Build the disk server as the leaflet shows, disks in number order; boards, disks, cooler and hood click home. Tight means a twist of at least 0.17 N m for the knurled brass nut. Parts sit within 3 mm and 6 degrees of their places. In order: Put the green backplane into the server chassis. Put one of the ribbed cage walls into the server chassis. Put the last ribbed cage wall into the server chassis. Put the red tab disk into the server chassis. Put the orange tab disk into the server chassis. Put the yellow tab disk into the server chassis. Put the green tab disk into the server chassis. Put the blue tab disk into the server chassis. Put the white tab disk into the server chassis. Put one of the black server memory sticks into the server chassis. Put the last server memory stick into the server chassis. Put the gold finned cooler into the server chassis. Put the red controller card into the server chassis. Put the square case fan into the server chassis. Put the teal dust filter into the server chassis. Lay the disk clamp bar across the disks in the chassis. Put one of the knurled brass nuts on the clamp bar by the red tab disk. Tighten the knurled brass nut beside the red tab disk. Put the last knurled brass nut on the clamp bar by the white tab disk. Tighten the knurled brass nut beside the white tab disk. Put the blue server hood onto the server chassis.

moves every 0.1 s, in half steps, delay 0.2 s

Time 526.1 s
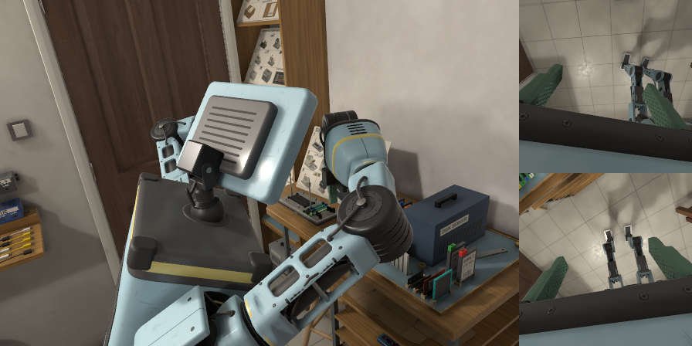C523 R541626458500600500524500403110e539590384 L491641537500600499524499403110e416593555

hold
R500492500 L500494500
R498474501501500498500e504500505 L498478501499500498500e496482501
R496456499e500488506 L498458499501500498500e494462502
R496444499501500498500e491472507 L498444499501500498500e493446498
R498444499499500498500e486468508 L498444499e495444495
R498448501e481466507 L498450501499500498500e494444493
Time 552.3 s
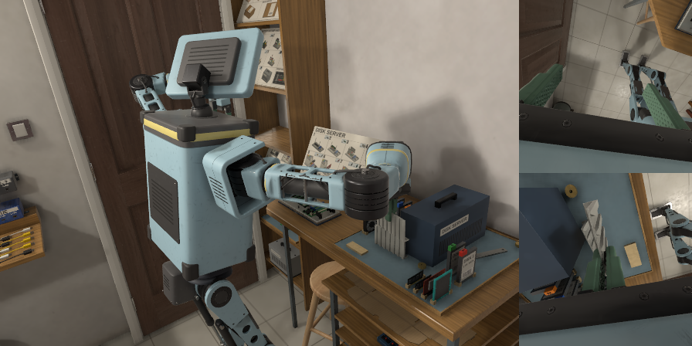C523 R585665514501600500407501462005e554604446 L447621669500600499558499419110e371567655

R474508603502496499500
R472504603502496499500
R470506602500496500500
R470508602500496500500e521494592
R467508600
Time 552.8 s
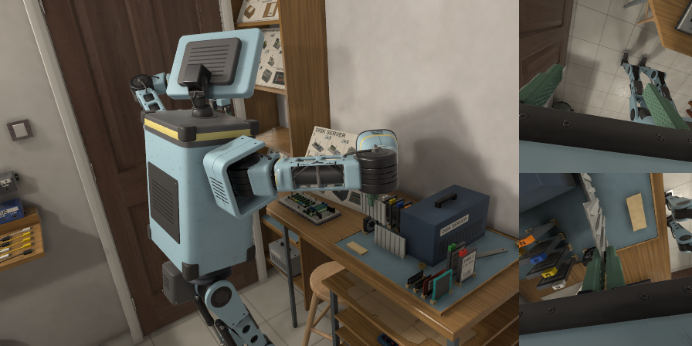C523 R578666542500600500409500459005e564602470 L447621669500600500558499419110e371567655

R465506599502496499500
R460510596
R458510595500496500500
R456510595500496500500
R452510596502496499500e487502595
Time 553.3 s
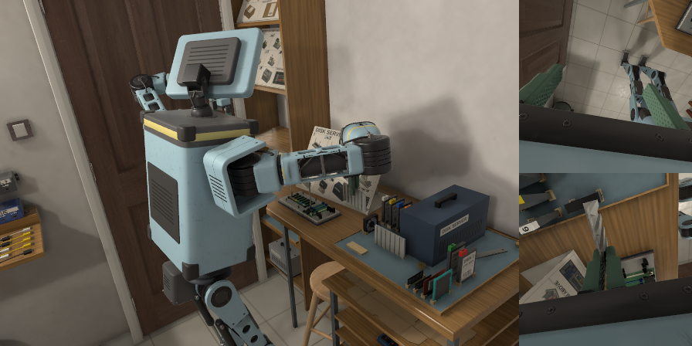C523 R568669569500600500410500456005e566603497 L447621669500600500558499419110e371567655

R449510593502496499500
R448510591500496500500
R446512592501496502500
R446510590502496499500
R443510586502496499500
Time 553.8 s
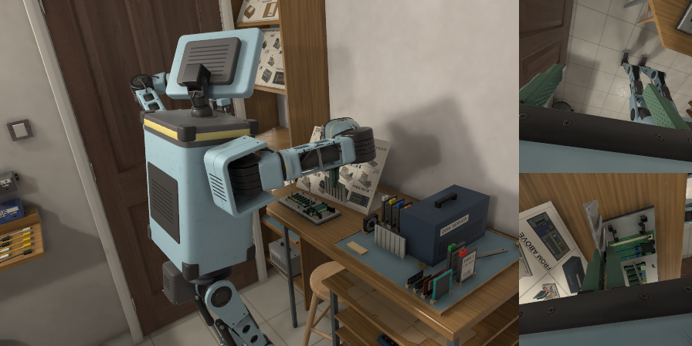C523 R555672595500600499412500453005e560605523 L447621669500600500558499419110e371567655

R440510585500496500500
R440510583500496500500
R444512576
R459518555502498499500
R474524534
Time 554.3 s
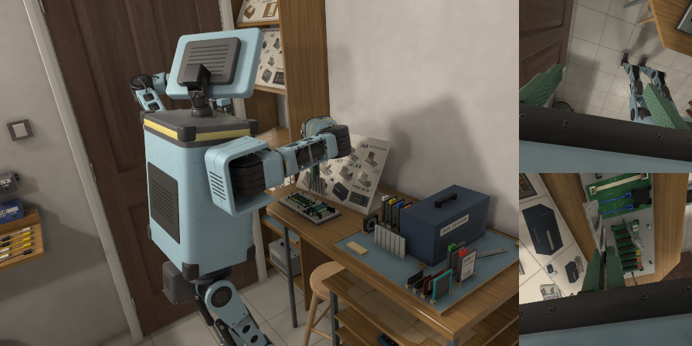C523 R540674617500600499414499450005e548608542 L447621669500600500558499419110e371567655

R488530518
R494532508
R499522502
hold
hold
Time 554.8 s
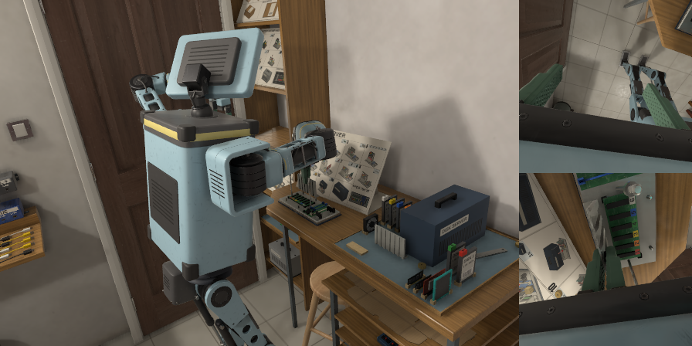C523 R533681626500600500414500449005e540613550 L447621669500600499558499419110e371567655

hold
hold
R500504500500498500500
R500510500
R498516501
R500516500
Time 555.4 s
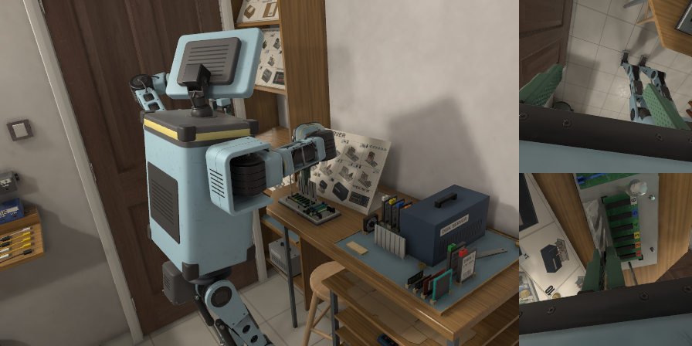C523 R533683626500600500414500448005e540614551 L447621669500600499558499419110e371567655

R500516500
R500516500
hold
R500502500
hold
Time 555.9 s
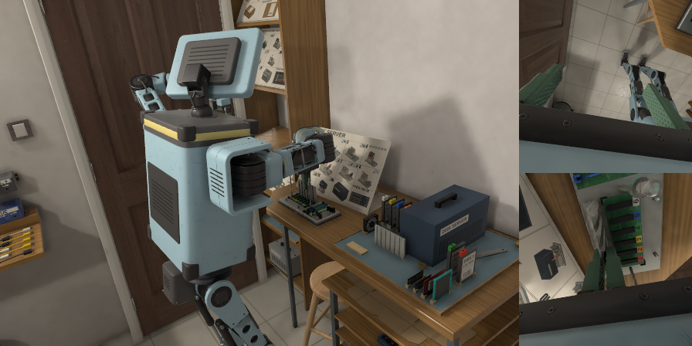C523 R533687626500600500414500448005e539616551 L447621669501600499558499419110e371567655

hold
R500500500
R500500500500500500513
hold
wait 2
R500496500
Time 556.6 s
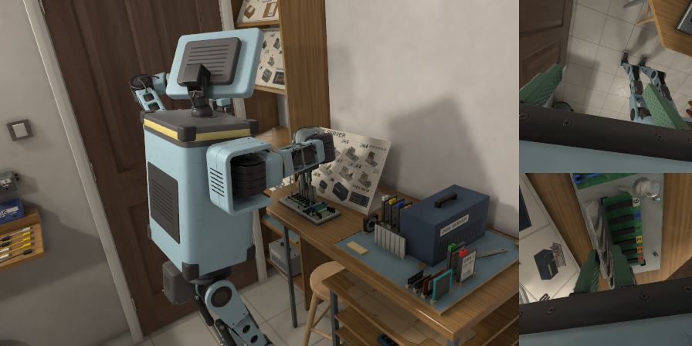C523 R533687626500600500414500448018e539616551 L447621669500600499558499419110e371567655

R500476500
R502454499
R503438497
R508432492500504500500
R518440483500516500500
R528456474498530501500
